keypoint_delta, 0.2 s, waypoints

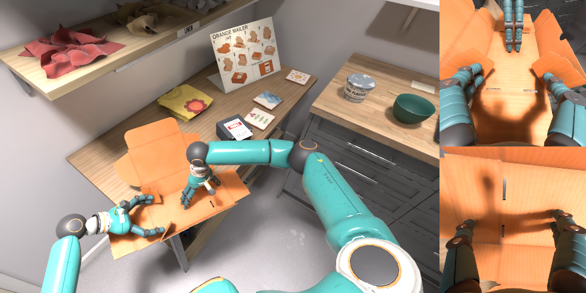R -54 765 433, 0 100 1, -81 0 -59, 126, tips 0 -75 146, 12 74 147, -12 74 147. L -206 739 339, 74 53 41, 48 1 -88, 103, tips 0 61 145, 12 -59 147, -12 -60 147. Base. Camera 1582, 1 76 65, 100 -2 0

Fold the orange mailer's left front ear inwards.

R498506498505497502505503503t500501500i500497501m500499501 L457496481506500491497500507t500506499i500497500m500496499 B500501500
